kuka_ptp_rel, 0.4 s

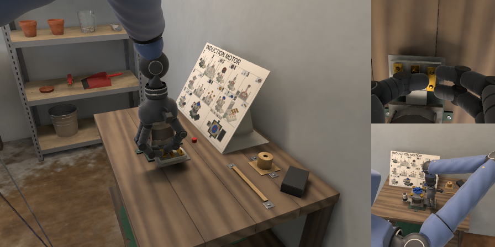R joints 118 34 -124 123 -67 8 -10, 644 -175 59, 3 -6 -100, -100 -8 -2, 7, tips 0 -17 159, 15 12 160, -15 12 160. Torso joints 625. Base. Camera 481 -881 542, 28 84 -47, 95 -31 0

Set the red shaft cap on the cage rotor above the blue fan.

PTP_REL {A1 0.75, A2 0.17, A3 0.46, A4 0.04, A5 -0.52, A6 0.93, A7 -0.08}
GRIP(17.6)
SET_thumb({thumb_x 0.0, thumb_y -2.4, thumb_z 0.1})
SET_index({index_x 0.0, index_y 6.4, index_z 0.1})
SET_middle({middle_x 0.0, middle_y 6.4, middle_z 0.0})
